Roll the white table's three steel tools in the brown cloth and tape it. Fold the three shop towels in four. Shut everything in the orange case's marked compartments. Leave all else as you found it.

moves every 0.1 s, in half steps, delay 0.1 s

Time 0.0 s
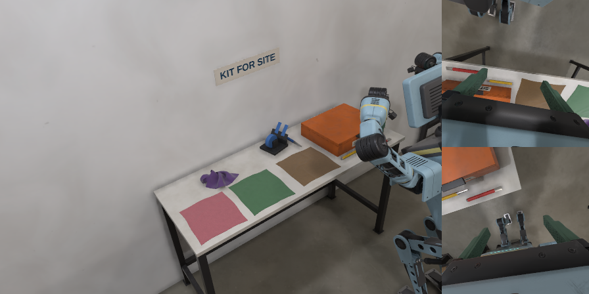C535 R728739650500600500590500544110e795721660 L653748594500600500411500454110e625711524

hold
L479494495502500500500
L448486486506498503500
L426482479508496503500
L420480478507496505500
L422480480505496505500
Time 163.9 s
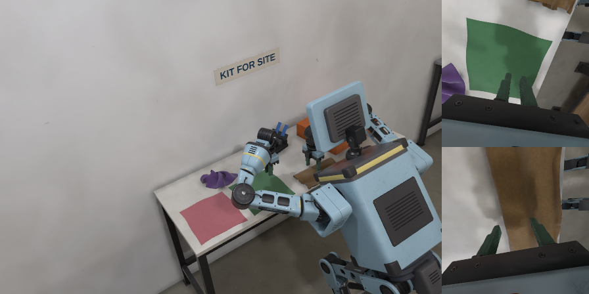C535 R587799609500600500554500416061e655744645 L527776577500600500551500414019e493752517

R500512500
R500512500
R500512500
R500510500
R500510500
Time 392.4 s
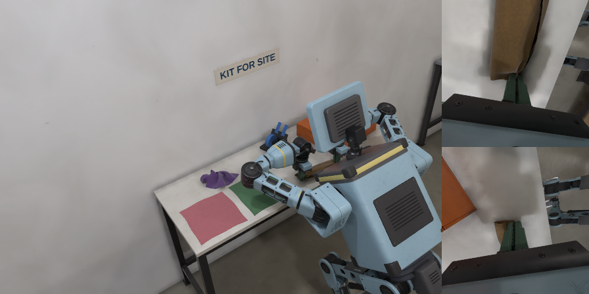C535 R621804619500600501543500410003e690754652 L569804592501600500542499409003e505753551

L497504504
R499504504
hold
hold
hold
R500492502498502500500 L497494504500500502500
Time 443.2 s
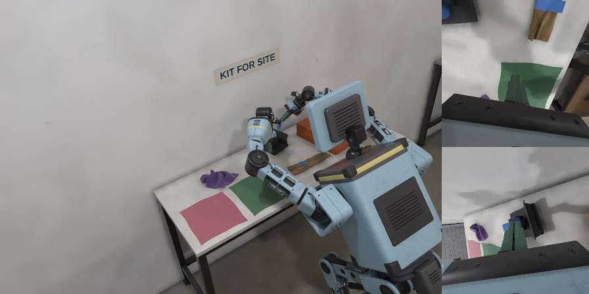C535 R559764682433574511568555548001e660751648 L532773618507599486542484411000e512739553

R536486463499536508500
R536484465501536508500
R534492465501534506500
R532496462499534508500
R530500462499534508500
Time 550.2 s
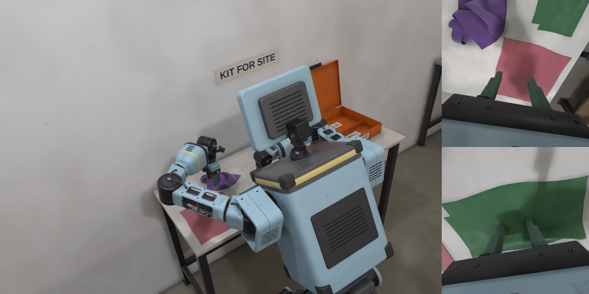C535 R521804577500600501587500549041e591737605 L457770565499600500554500416053e426714496

hold
R502508500500500498495
hold
hold
hold
R502508500500500500495
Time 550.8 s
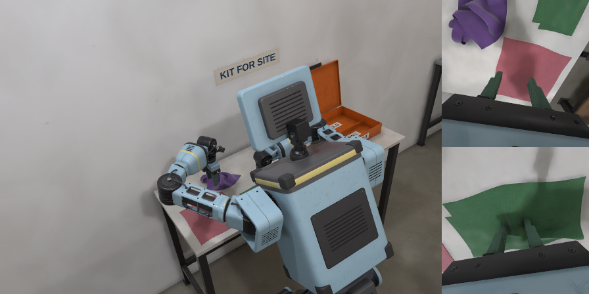C535 R521804577500600501587499550036e591737605 L457769565499600500554500416053e426714496

hold
hold
hold
R502506500500500498495
hold
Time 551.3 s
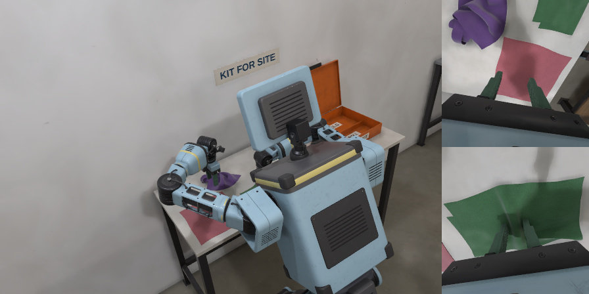C535 R521804577500600501587499550027e591737605 L457770565499600500554500416053e426714496

R502508500
hold
R502508500498500498495
hold
hold
hold
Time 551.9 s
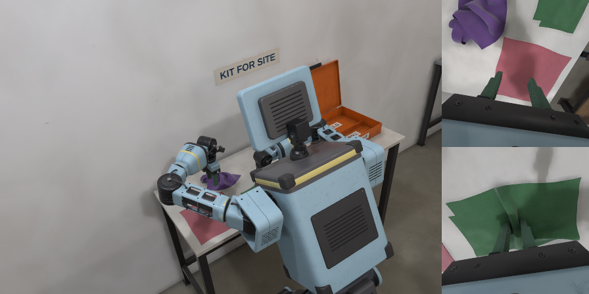C535 R521804577501600500587499550022e591737605 L457769565499600500554500416053e426714495

R502508500500500500495
hold
hold
hold
R502508500500502498495
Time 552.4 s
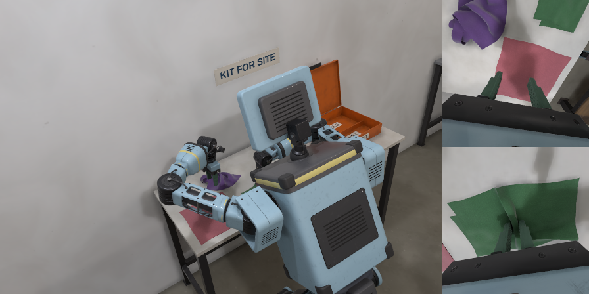C535 R521804577500600501587500550017e591737605 L457769565499600500554500416053e426714495

hold
hold
hold
R502508500500500500494
R502508500500500500494
R502508500500500498495
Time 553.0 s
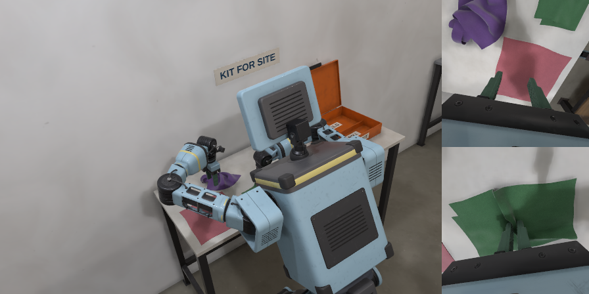C535 R521804576500600501587500549009e591737605 L457769565499600500554500416053e426714495

R502508500500500498495
R502508500500500498495
hold
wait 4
R504502501498498500500
R504496501
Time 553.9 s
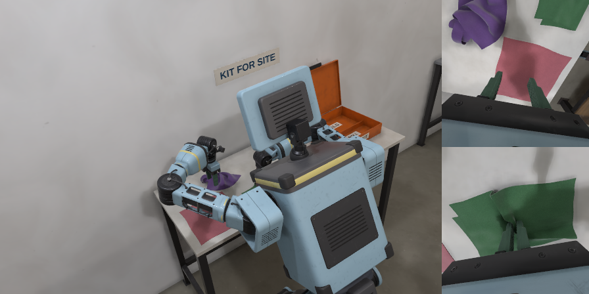C535 R521804576500600501587499549008e591737605 L457769565499600500554500416053e426714495

R502488500
R500480500
R500472500
R500464500
R500458500498500500500
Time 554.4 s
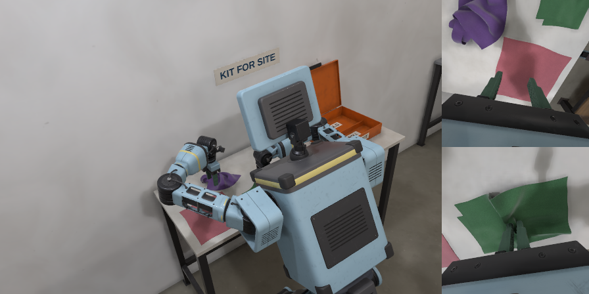C535 R521800577500600500587499550008e592735605 L457769565499600500554500416053e426714496

R500456500
R500454500
R500450500
R500448500
R500446500
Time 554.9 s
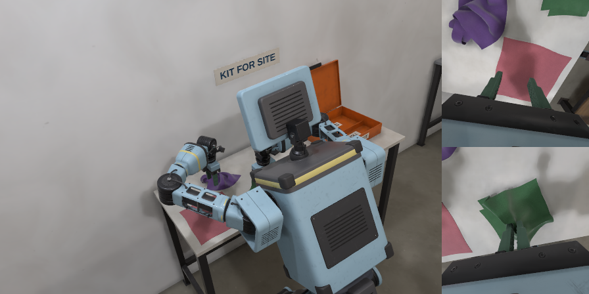C535 R521788577500600500587500550008e592729605 L457769565499600500554500416053e426714495

R500446500
R500444500
R500448500
R500456500
R498470500
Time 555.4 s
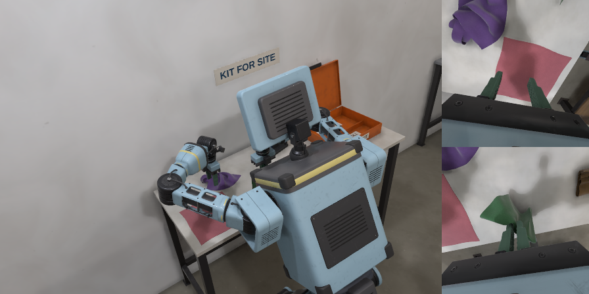C535 R521773577500600500587500550008e592722605 L457769565499600500554500416053e426714496

R500482500
R500492500
Re502492500
hold
hold
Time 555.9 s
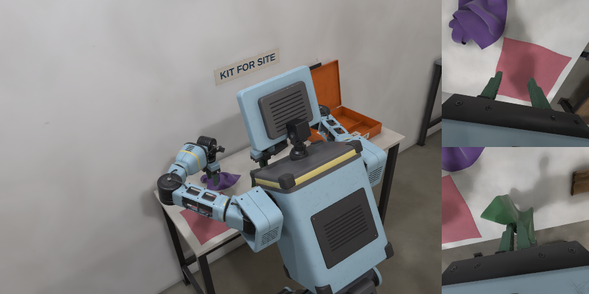C535 R521768576500600499587500550008e592719605 L457770565499600500554500416053e426714496

hold
hold
hold
hold
hold
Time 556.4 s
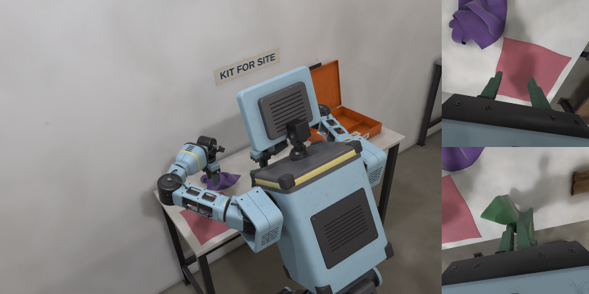C535 R521768576500600499587500550008e592718605 L457769565499600500554500416053e426715496

hold
hold
hold
hold
hold
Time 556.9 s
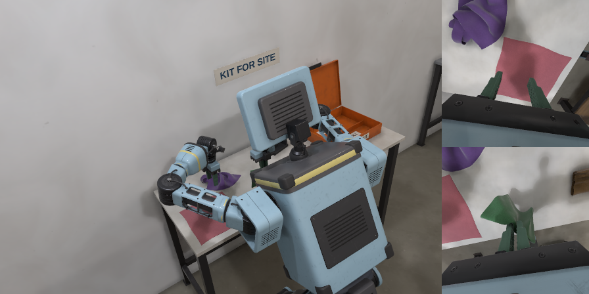C535 R521768576500600499587500550008e592718605 L457770565499600500554500416053e426715496

hold
R481504491
R463506480
R457510475
R465512480500500502500
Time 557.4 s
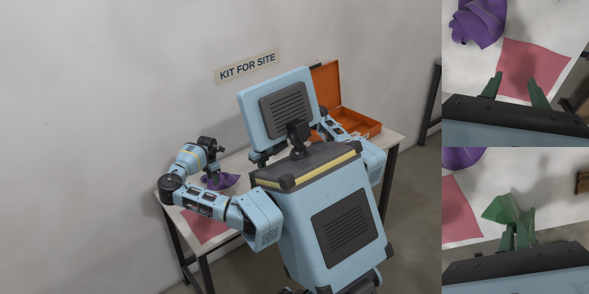C535 R516769574501600499587500550008e585719603 L457770565499600500554500416053e426715496

R477514488499500504500
R491518495497500506500
R502520500497500508500
R509520505497500508500
R519520511495500509500
